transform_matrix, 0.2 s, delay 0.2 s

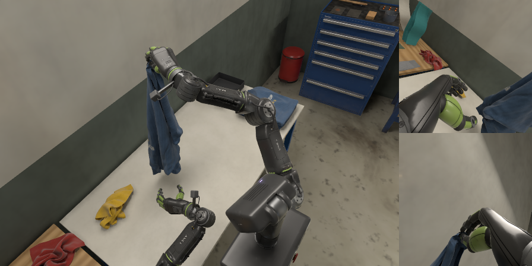R 614 -204 770, 82 -28 -50, 47 -16 87, 1, tips 16 43 122, 22 59 125, 4 59 125, -13 54 122, -28 55 109. L 470 -37 279, 74 -59 -32, -62 -78 0, 62, tips 15 -8 124, 21 -85 125, 4 -85 126, -13 -86 122, -28 -88 109. Base. Camera -52 360 1294, 44 -53 -73, -80 -59 -6
right matrix: 0.320 0.475 0.820 0.614 0.947 -0.158 -0.279 -0.204 -0.003 0.866 -0.500 0.770; gripper: 0.001; thumb: 0.016 0.043 0.122; index: 0.022 0.059 0.125; middle: 0.004 0.059 0.125; ring: -0.013 0.054 0.122; little: -0.028 0.055 0.109
left matrix: 0.255 -0.621 0.741 0.470 -0.198 -0.784 -0.589 -0.037 0.946 0.003 -0.323 0.279; gripper: 0.062; thumb: 0.015 -0.008 0.124; index: 0.021 -0.085 0.125; middle: 0.004 -0.085 0.126; ring: -0.013 -0.086 0.122; little: -0.028 -0.088 0.109
base: 0.000 0.000 0.000

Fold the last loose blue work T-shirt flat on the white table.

right matrix: 0.320 0.474 0.820 0.614 0.947 -0.158 -0.279 -0.204 -0.003 0.866 -0.499 0.771; gripper: 0.000; thumb: 0.016 0.051 0.119; index: 0.021 0.052 0.123; middle: 0.004 0.055 0.124; little: -0.027 0.056 0.109
left matrix: 0.198 -0.700 0.686 0.492 -0.187 -0.714 -0.675 -0.046 0.962 0.005 -0.272 0.273; gripper: 0.063; index: 0.021 -0.086 0.125; middle: 0.004 -0.086 0.126; little: -0.028 -0.089 0.109
